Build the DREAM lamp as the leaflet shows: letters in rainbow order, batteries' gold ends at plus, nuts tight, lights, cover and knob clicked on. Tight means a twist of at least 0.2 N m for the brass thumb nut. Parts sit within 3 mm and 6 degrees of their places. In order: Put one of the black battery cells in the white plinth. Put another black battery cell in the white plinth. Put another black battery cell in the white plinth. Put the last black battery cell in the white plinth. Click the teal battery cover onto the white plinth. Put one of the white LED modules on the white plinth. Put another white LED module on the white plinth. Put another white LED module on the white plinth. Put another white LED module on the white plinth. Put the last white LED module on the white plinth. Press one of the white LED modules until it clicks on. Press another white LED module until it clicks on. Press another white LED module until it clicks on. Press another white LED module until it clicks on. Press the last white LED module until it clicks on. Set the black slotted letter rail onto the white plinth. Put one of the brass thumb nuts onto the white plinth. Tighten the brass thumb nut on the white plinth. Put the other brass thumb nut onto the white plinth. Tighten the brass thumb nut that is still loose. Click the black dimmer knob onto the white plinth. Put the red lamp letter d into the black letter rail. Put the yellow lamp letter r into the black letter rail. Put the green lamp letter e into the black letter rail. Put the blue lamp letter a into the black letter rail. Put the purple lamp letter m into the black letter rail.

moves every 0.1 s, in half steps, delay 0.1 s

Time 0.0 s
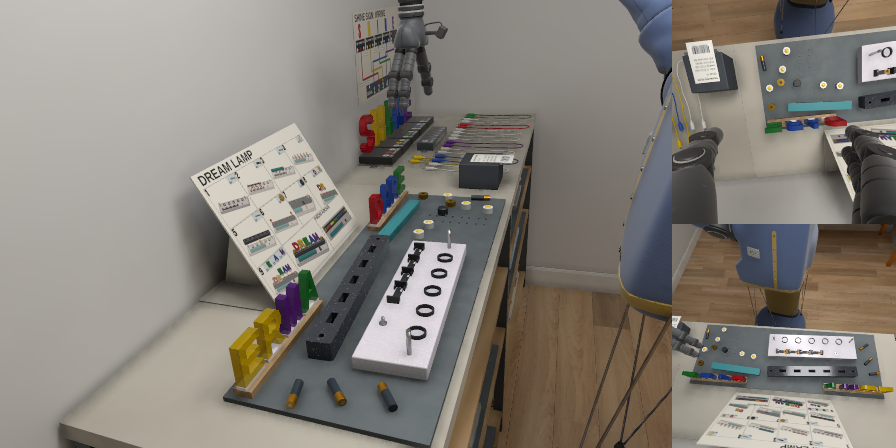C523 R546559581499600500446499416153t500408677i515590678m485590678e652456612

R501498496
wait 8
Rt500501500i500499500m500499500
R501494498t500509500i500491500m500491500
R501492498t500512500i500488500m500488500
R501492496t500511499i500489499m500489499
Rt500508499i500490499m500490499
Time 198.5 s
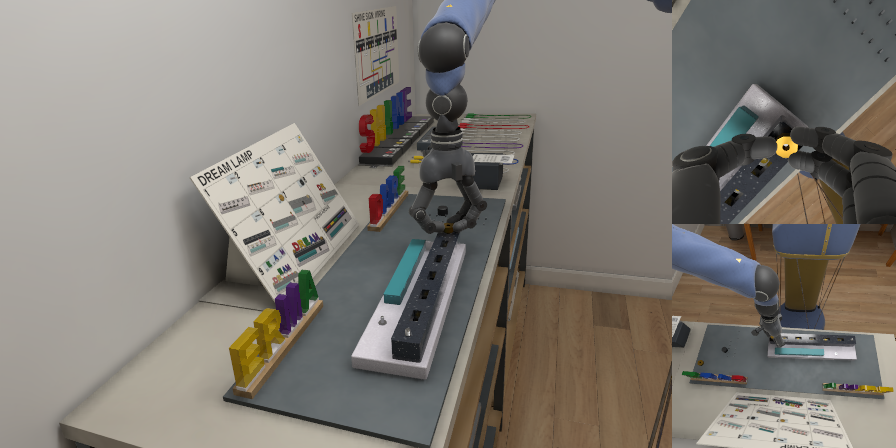C523 R550615500500600500600500508013t500481658i515517660m485516660e598485584

R501496502501600498500e507512506
R502496501502600501500
R502496501502600501500e507512506
R502496501500600500500
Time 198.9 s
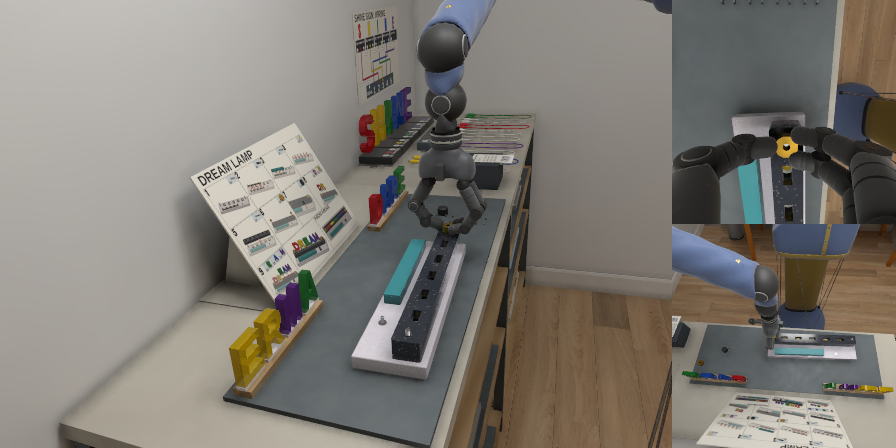C523 R550615500500600500580500439013t500481658i515517660m485516660e598487585

R502496501500600500500e509512507
R502496501500598500500
R502496499500598500500
R502496499500596500500e509512507
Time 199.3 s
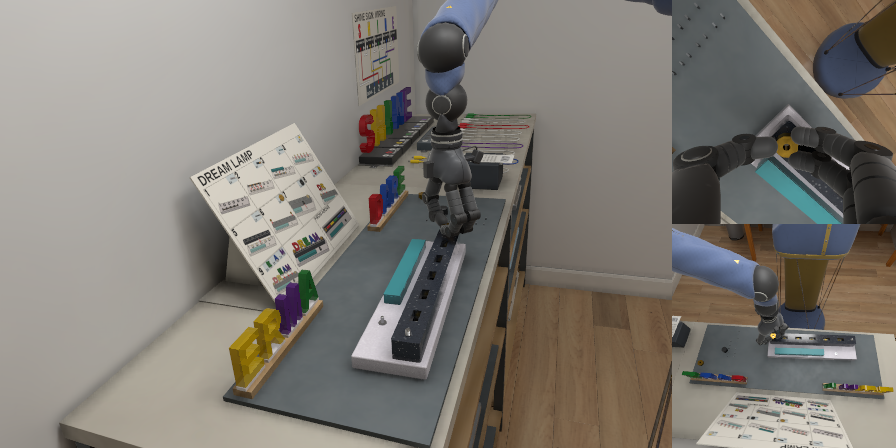C523 R550615500500600500519500402013t500481658i515517660m485517660e599490586

R502496499500594500500
R503496497501596498500e507508506
R503496497501596498500
R501496496502594501500
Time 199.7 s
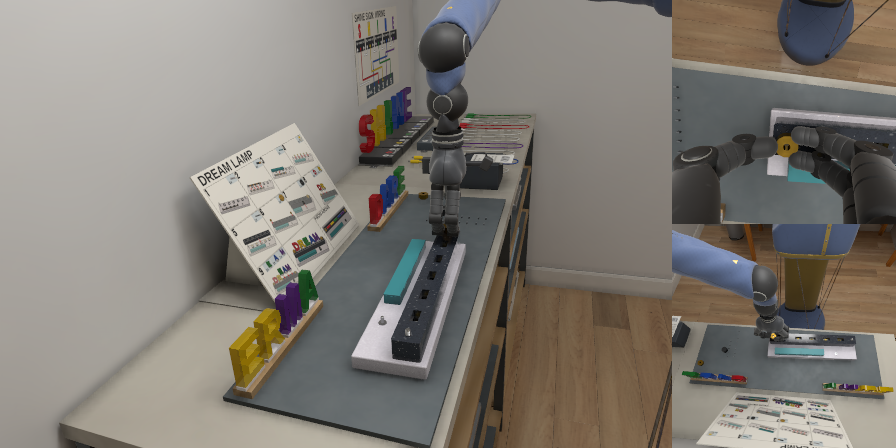C523 R551615500501600500450500413013t500481658i515517660m485517660e600492587

R501496496502594501500e508510509
R501496496500596500500
R501496496500596500500e509508507
R499496496500586500500t500504498i500496498m500496498
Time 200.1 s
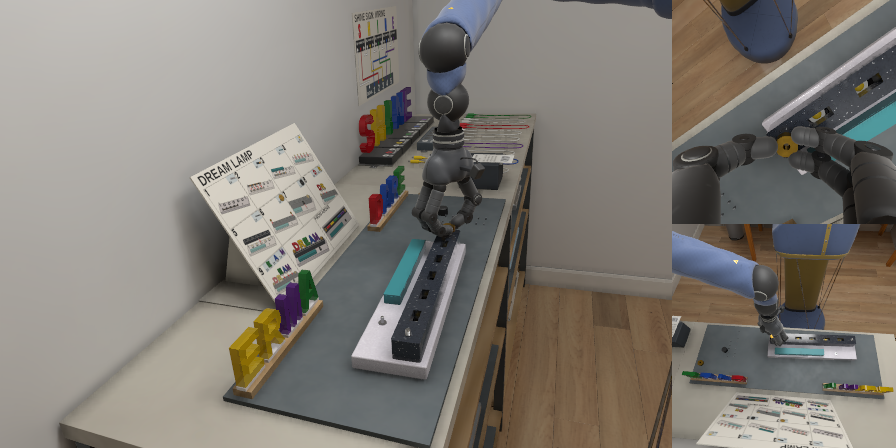C523 R551616500500600500406500467013t500481658i515517660m485516660e600494587

R499496496500572500500t500501500i500499500m500500501e501486498
Rt500499500i500502500m500502500e498466493
R501496498500488500500t500498500i500503500m500503500
R500496500500444500500t500497499i500504499m500504499e504488499
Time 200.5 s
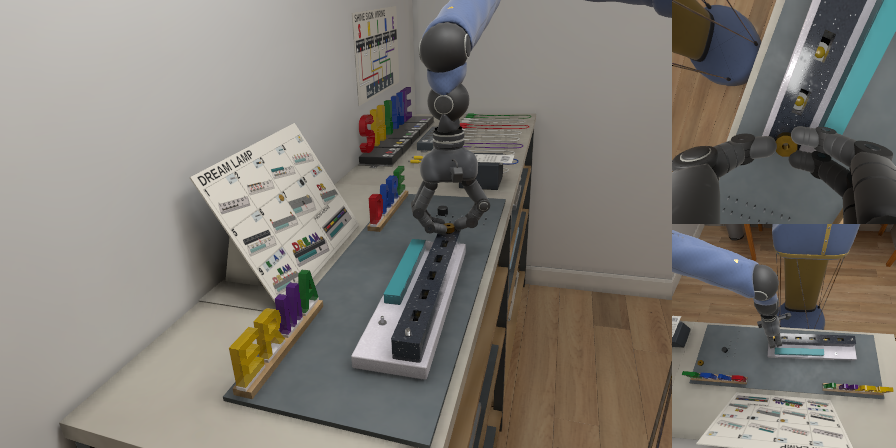C523 R551615500500600500400500505017t500479659i515518660m485517660e599489586

R500498500500418500500t500497499i500504500m500504500
R501498498500408500500t500497499e502492501
R501498498500406500500m500503500
R501496498500404500500t500499500m500502500e504488501
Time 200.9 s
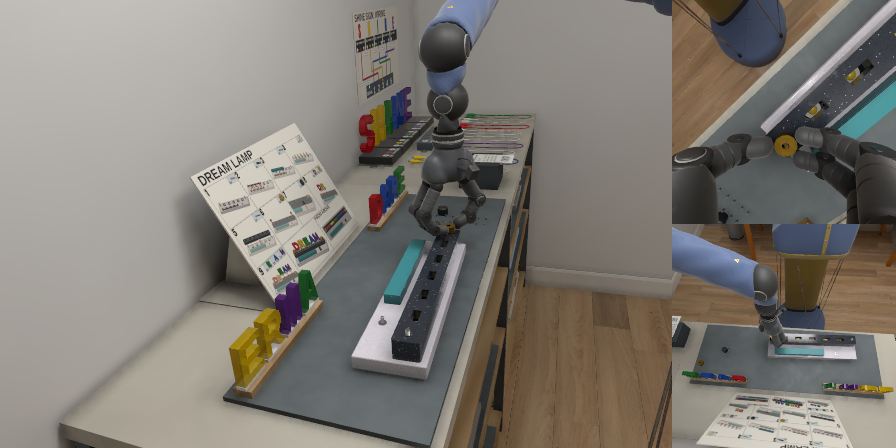C523 R551615500500600500415500448024t500475658i515522660m485521660e599487585

R500498500500404500500t500500501
R500496500500404500500
R501498498500406500500e502494501
R499498496500408500500e501506502
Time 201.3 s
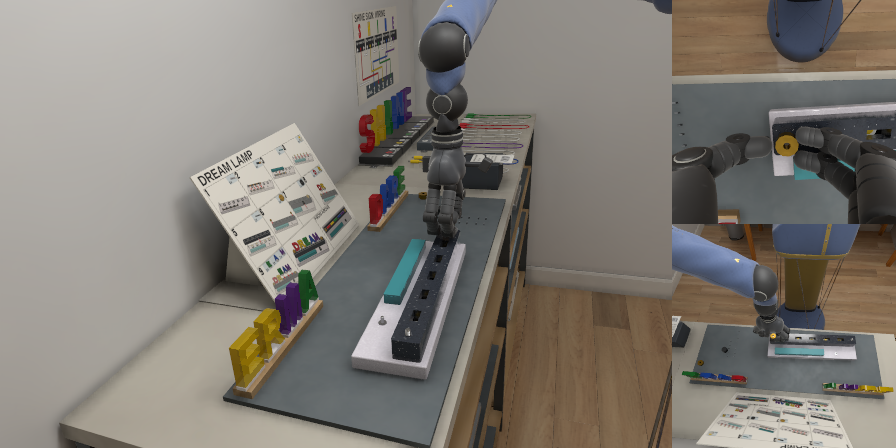C523 R551615501500600500469500405026t500475659i515523660m485523660e598485585

R499498496500408500500
R499498498500408500500
R499496498499404502500e502492499
R499496496499402502500
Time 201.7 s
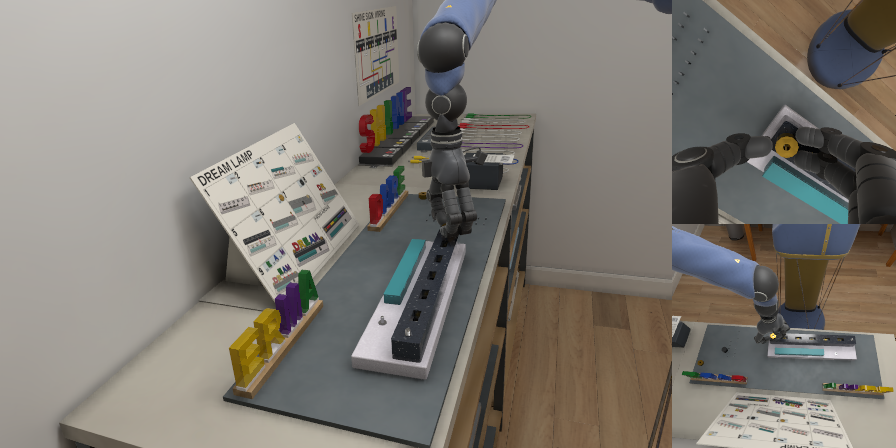C523 R550615500500600500536500407026t500475659i515523660m485523660e598485584

R499496496500400500500
R501498496500402500500e501492498
R501498496500402500500
R501498496499400502500e501490496
